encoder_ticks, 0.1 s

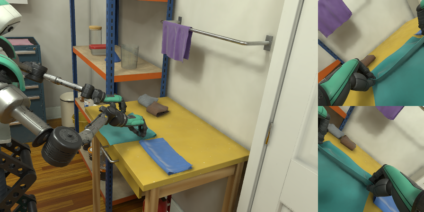R joints 51 46 -66 103 6 -47 66, 598 -134 890, 41 7 -91, 90 13 41, 0, tips 15 42 125, 21 53 126, 3 49 127, -13 47 122, -27 49 109. L joints 56 41 -73 100 2 -52 72, 605 95 891, 43 -5 -90, -89 12 -43, 0, tips 14 -41 125, 20 -51 126, 4 -48 126, -13 -47 122, -28 -49 110. Torso joints 283. Base. Camera 75 -1188 1515, 47 80 -38, 88 -48 7
2629,2576,1293,3219,2120,1508,2804,0,15,42,125,21,53,126,3,49,127,-13,47,122,-27,49,109,2689,2511,1218,3189,2075,1457,2868,0,14,-41,125,20,-51,126,4,-48,126,-13,-47,122,-28,-49,110,283,0,0,2048

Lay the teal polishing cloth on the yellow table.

2626,2576,1294,3219,2113,1509,2807,0,17,61,117,20,41,121,4,41,123,-13,47,122,-27,49,109,2687,2510,1218,3184,2073,1461,2869,0,17,-61,117,20,-40,122,5,-42,122,-13,-47,122,-27,-49,110,283,0,0,2048
